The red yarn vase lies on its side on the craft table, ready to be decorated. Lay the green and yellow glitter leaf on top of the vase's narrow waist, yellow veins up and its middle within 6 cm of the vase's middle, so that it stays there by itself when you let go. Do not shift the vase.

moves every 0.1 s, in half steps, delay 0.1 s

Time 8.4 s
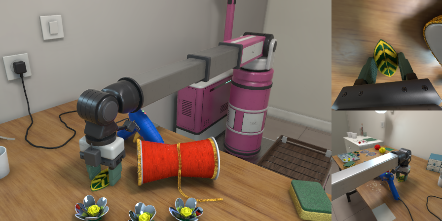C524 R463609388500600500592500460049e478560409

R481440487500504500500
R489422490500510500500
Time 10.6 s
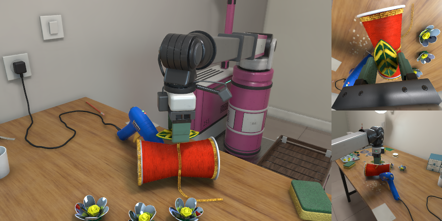C524 R508578390500600500512500401049e520533412

R503498501
R504512498
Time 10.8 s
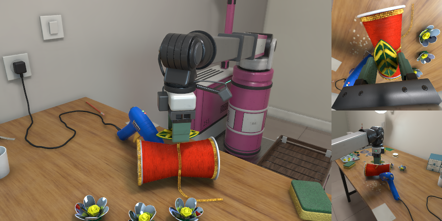C524 R508578390500600500512500401049e520532412

R505524496
R505526496
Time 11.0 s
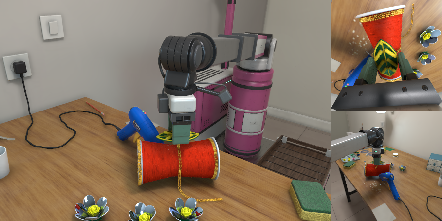C524 R508580389500600500512500401049e520534412

R504520498
R503510501
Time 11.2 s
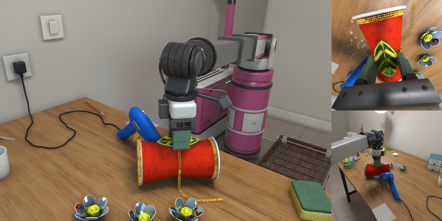C524 R508583389500600500512500401049e520536411

hold
hold
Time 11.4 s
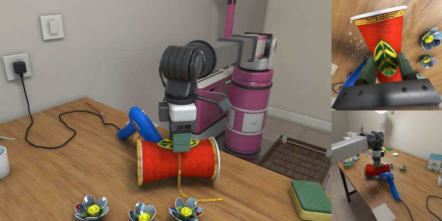C524 R508584389500600500512500401049e520538411

hold
hold
